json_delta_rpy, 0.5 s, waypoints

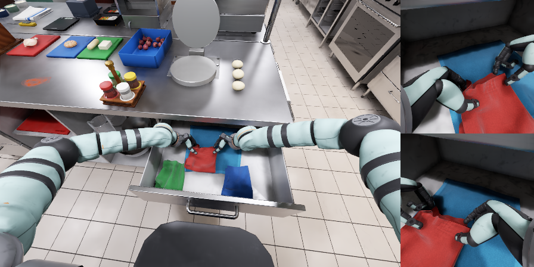R 507 -16 703, -30 58 -76, 93 -1 -37, 15, tips 13 20 105, 13 58 105, 5 37 60. L 497 71 702, -31 -60 -74, -93 1 37, 14, tips 13 -20 104, 13 -58 105, 6 -37 61. Base. Head 6 46. Camera 156 8 1326, 57 7 -82, 10 -100 -2

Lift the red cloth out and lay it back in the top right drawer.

{"right": {"position": {"x": 8.2, "y": -0.3, "z": 2.0}, "rotation": {"roll": -0.1, "pitch": 0.5, "yaw": 0.0}, "grip": 0.22, "thumb": {"thumb_x": 0.1, "thumb_y": -1.8, "thumb_z": 0.1}, "index": {"index_x": -0.3, "index_y": 1.7, "index_z": 0.0}, "middle": {"middle_x": 0.0, "middle_y": -0.5, "middle_z": 1.3}}, "left": {"position": {"x": 8.1, "y": 0.4, "z": 0.7}, "rotation": {"roll": -0.5, "pitch": 0.0, "yaw": -0.5}, "grip": 0.21, "thumb": {"thumb_x": 0.1, "thumb_y": 1.8, "thumb_z": 0.0}, "index": {"index_x": -0.3, "index_y": -2.0, "index_z": -0.1}, "middle": {"middle_x": 0.0, "middle_y": -0.1, "middle_z": 1.6}}, "base": {"forward": 0.1, "left": 0.0, "turn_left": 0.0}, "head": {"pan": 0.1, "tilt": 0.0}}
